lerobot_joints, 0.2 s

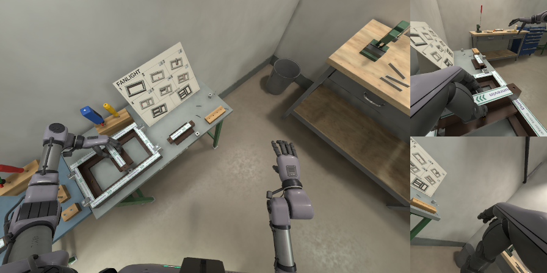R joints -32 8 129 0 -23 0, 402 -292 197, 61 -5 -79, 79 14 60, 96, tips 15 -12 123, 26 105 124, 5 106 125, -16 106 122, -40 102 103. L joints 11 48 65 96 -92 -52, 372 472 110, -38 -41 -83, -72 69 -1, 24, tips 15 -28 124, 22 -67 125, 5 -67 125, -13 -67 122, -32 -66 110. Torso joints 608. Base. Camera 216 4 845, 36 3 -93, 8 -100 0
{"right_j1.pos": -31.5, "right_j2.pos": 8.4, "right_j3.pos": 128.8, "right_j4.pos": -0.2, "right_j5.pos": -22.6, "right_j6.pos": 0.1, "right_grip.pos": 100, "right_thumb_x.pos": 15.0, "right_thumb_y.pos": -12.1, "right_thumb_z.pos": 123.1, "right_index_x.pos": 25.9, "right_index_y.pos": 105.4, "right_index_z.pos": 124.4, "right_middle_x.pos": 5.0, "right_middle_y.pos": 106.3, "right_middle_z.pos": 125.3, "right_ring_x.pos": -16.1, "right_ring_y.pos": 106.2, "right_ring_z.pos": 121.7, "right_little_x.pos": -39.7, "right_little_y.pos": 102.0, "right_little_z.pos": 103.2, "left_j1.pos": 11.0, "left_j2.pos": 48.0, "left_j3.pos": 65.5, "left_j4.pos": 95.5, "left_j5.pos": -92.4, "left_j6.pos": -52.0, "left_grip.pos": 25, "left_thumb_x.pos": 15.3, "left_thumb_y.pos": -27.8, "left_thumb_z.pos": 124.0, "left_index_x.pos": 22.3, "left_index_y.pos": -67.3, "left_index_z.pos": 125.0, "left_middle_x.pos": 5.0, "left_middle_y.pos": -67.2, "left_middle_z.pos": 125.1, "left_ring_x.pos": -12.5, "left_ring_y.pos": -66.6, "left_ring_z.pos": 121.8, "left_little_x.pos": -32.0, "left_little_y.pos": -65.8, "left_little_z.pos": 109.5, "t1.pos": 607.8, "forward.pos": 0.0, "left.pos": 0.0, "turn_left.pos": 0.0}

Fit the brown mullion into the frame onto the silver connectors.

{"right_j1.pos": -31.5, "right_j2.pos": 8.2, "right_j3.pos": 128.8, "right_j4.pos": 0.0, "right_j5.pos": -22.7, "right_j6.pos": -0.2, "right_grip.pos": 100, "right_thumb_x.pos": 15.0, "right_thumb_y.pos": -12.0, "right_thumb_z.pos": 123.1, "right_index_x.pos": 25.9, "right_index_y.pos": 105.4, "right_index_z.pos": 124.4, "right_middle_x.pos": 5.0, "right_middle_y.pos": 106.3, "right_middle_z.pos": 125.3, "right_ring_x.pos": -16.1, "right_ring_y.pos": 106.2, "right_ring_z.pos": 121.8, "right_little_x.pos": -39.7, "right_little_y.pos": 102.0, "right_little_z.pos": 103.2, "left_j1.pos": 12.8, "left_j2.pos": 46.4, "left_j3.pos": 62.3, "left_j4.pos": 92.7, "left_j5.pos": -93.7, "left_j6.pos": -54.0, "left_grip.pos": 10, "left_thumb_x.pos": 17.3, "left_thumb_y.pos": -52.9, "left_thumb_z.pos": 115.0, "left_index_x.pos": 21.3, "left_index_y.pos": -53.5, "left_index_z.pos": 121.1, "left_middle_x.pos": 5.0, "left_middle_y.pos": -60.3, "left_middle_z.pos": 122.9, "left_ring_x.pos": -12.5, "left_ring_y.pos": -62.6, "left_ring_z.pos": 120.8, "left_little_x.pos": -33.1, "left_little_y.pos": -64.1, "left_little_z.pos": 109.4, "t1.pos": 607.9, "forward.pos": 0.1, "left.pos": -0.1, "turn_left.pos": 0.0}
